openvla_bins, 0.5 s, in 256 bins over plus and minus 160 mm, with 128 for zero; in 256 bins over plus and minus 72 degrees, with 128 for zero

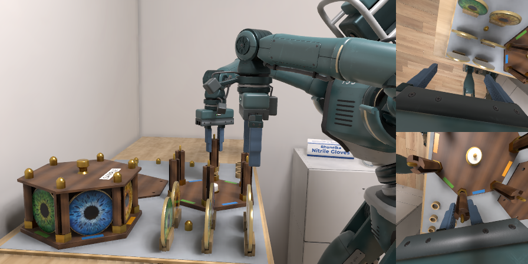R 51 49 1208, -1 98 17, -91 7 -41, 27. L 106 42 771, -1 99 17, 4 -16 99, 110. Base. Camera 373, 1 -99 -17

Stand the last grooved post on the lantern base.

128 129 129 128 128 128 0 128 128 128 128 128 128 255 128 128 128
